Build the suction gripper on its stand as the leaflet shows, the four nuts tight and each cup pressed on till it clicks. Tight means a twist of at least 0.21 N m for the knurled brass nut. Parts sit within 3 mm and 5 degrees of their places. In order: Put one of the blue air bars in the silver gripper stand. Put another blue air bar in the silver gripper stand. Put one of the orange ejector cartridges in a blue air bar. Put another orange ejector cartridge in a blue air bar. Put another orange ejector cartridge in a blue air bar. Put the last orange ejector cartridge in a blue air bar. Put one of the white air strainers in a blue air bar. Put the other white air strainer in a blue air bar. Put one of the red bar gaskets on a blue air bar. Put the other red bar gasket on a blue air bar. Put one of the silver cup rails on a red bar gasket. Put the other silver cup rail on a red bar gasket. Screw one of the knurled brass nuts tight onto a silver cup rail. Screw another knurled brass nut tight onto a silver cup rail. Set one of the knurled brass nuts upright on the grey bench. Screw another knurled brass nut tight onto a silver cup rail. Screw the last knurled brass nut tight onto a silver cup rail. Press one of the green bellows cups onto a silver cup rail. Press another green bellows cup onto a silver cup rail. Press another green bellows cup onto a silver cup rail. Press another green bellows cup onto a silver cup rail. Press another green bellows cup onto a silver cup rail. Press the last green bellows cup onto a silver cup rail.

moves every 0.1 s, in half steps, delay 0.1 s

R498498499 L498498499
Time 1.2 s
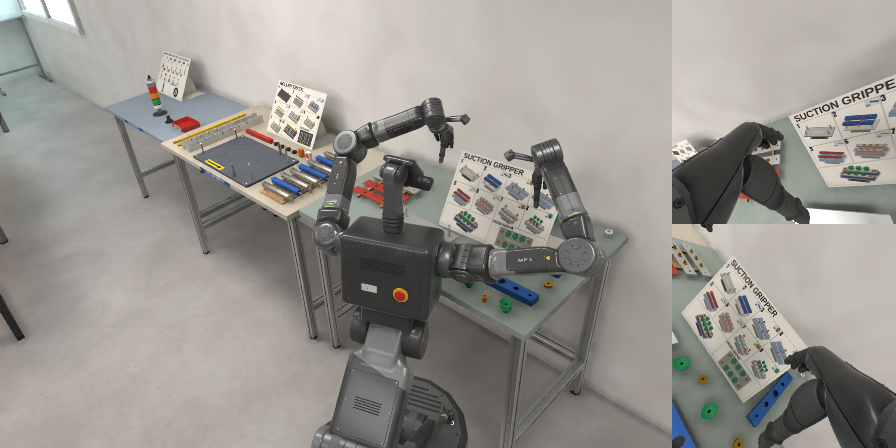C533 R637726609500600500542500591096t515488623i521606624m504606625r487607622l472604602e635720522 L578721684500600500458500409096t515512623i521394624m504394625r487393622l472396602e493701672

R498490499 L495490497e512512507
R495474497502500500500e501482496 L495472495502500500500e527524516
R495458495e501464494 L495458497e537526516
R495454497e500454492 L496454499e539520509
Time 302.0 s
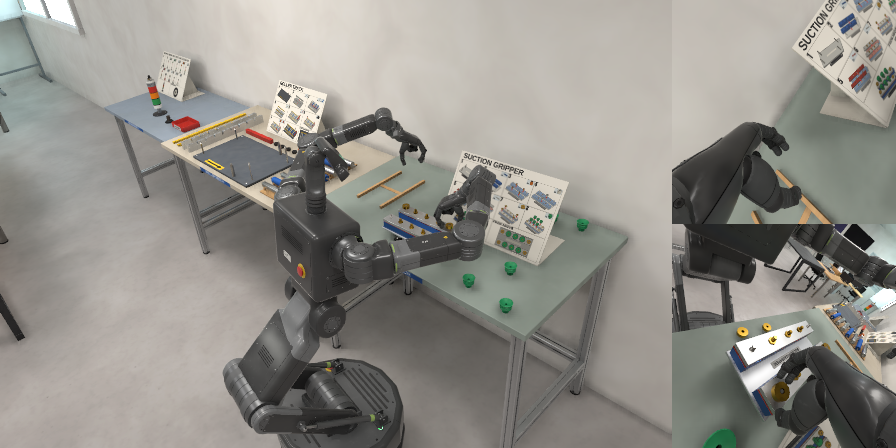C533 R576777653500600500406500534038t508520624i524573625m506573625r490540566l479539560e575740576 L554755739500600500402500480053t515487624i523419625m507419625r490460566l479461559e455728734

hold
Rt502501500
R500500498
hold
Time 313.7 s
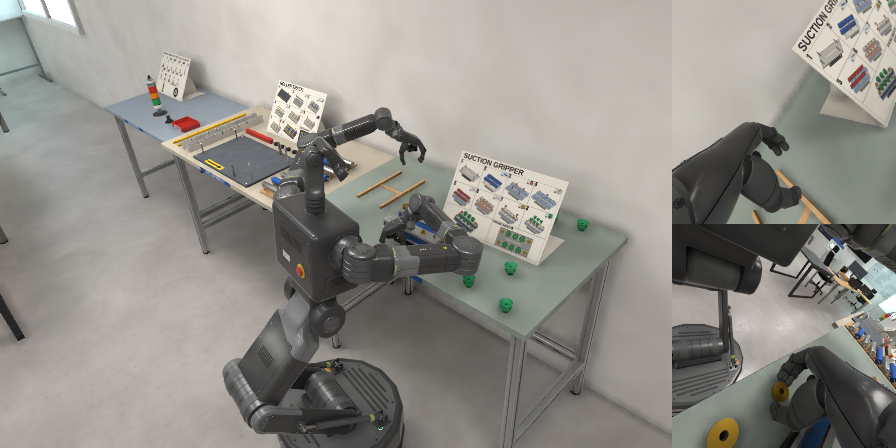C533 R525798653500600500405500532030t515524624i524570625m507567625r490540566l478539560e574753575 L554755739500600500402500480053t515487624i523419625m507419625r490460566l479461559e454727734

Rt500504500i500497500m500495500
Rt500504500i500497500m499500500
Rt500499500i500497501m500501500
Ri500497501
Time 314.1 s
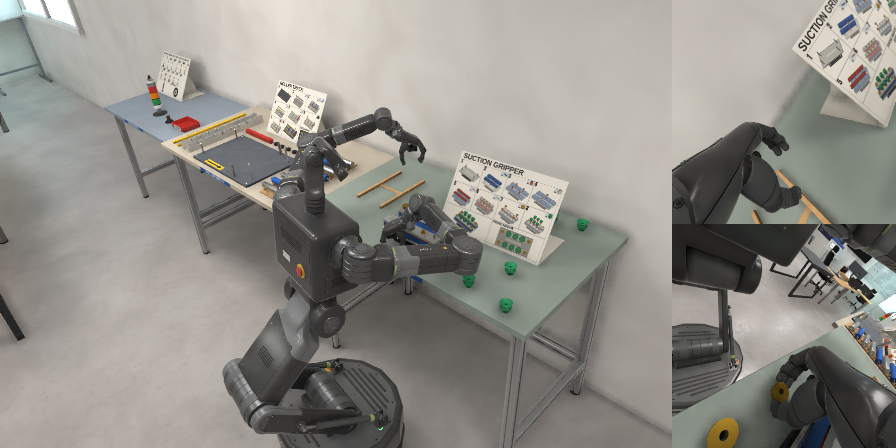C533 R525799653500600500405500532024t515526624i524566625m506565626r490540566l478539560e574753575 L554755739500600500402500480053t515487624i523419625m507419625r490460566l479461559e454727734

Ri500496500
Ri500494500
R500494498t500504499i500498499m500498499
R500472498t501507499i500498499m500497499r500500498l501501498
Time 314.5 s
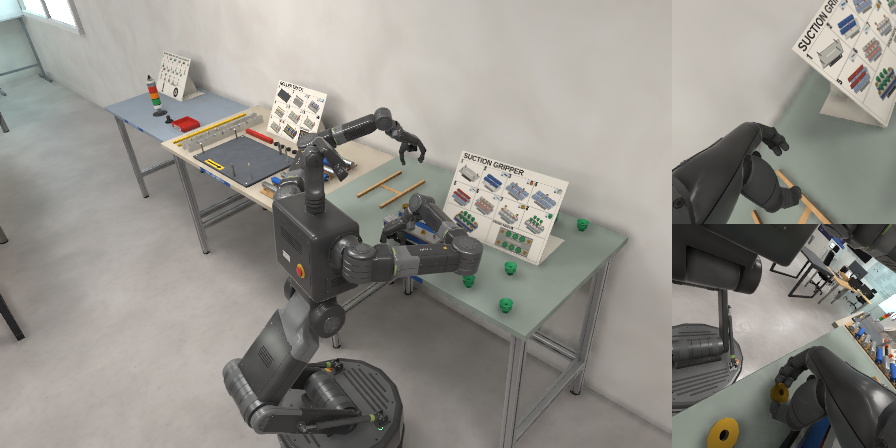C533 R525799653500600500405500532025t515524624i524563626m507565625r490540566l478539560e574753575 L554755739500600500402500480053t515487624i523419625m507419625r490460566l479461559e454727734

R500444498r500500497
R499420502500502500500t501505499i499497499l501500497e504454507
R498408509500506500500t500505499i499496499m500497499r500500497l500500498e503444512
R498404525500510500500t500506499r500500497l500500498
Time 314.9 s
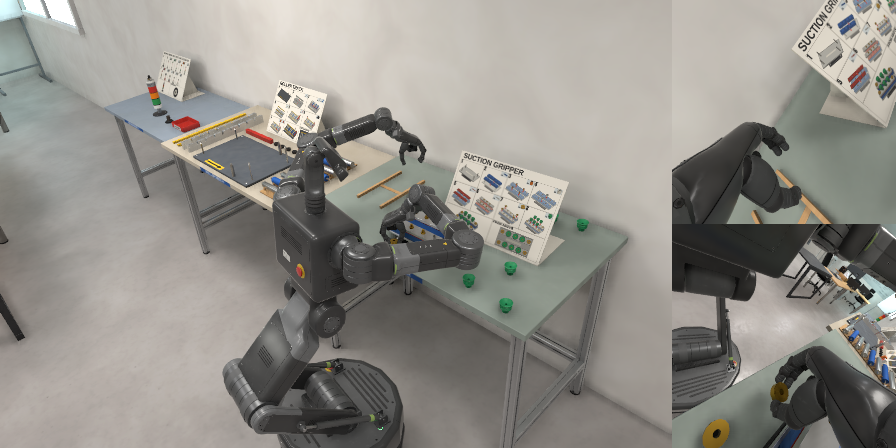C533 R525787654500600500406500533023t515526624i524564625m507564625r490540563l479539557e574748576 L554755739500600500402500480053t515487624i523419625m507419625r490460566l479461559e454727734

R500410541500514500500i499495499l500500498
R500424562500514500500r500500497l500501498
R500442576500514500500t501507499r500501498l500501498
R499464582500512500500r500501498l500501498e473470568
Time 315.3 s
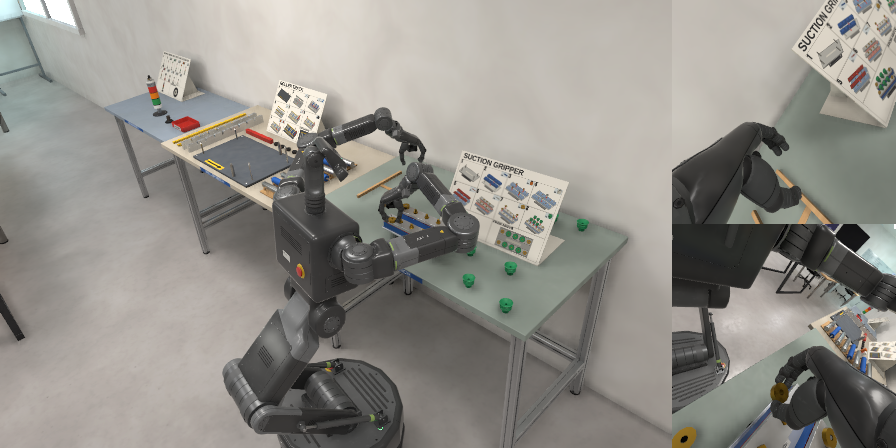C533 R525770664500600500409500541022t515526624i524563625m507564625r490540560l478540554e573738584 L554755739500600500402500480053t515487624i523419625m507419625r490460566l479461559e454727734

R500482576501510498500r500501498l500501498
R500506553501506498500t501509498m499497499r500501498
R500524527502504500500m499496499l500501498
R499528506r500501498
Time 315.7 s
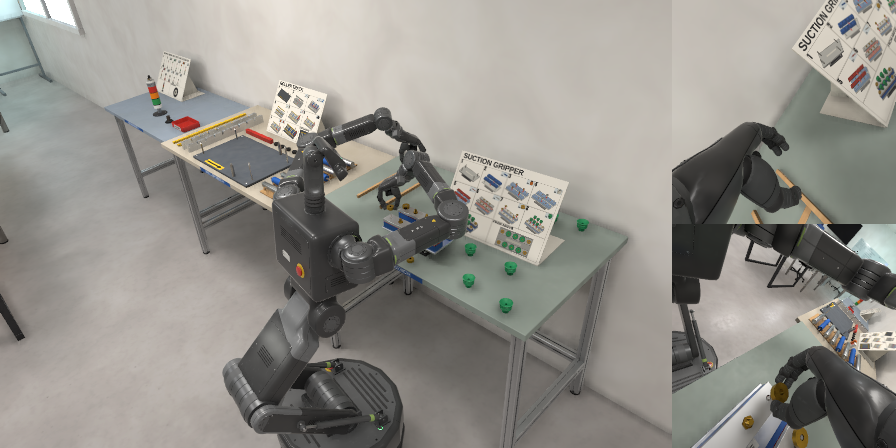C533 R525768678500600499412501547022t515526624i524563626m506564625r490541558l478541552e568734596 L554755739500600500402500479053t515487624i523419625m507419625r490460566l479461559e454727734

R500518498t501506499m500498499
R499510496r500501500l501500500
R500506498
Ri500496499
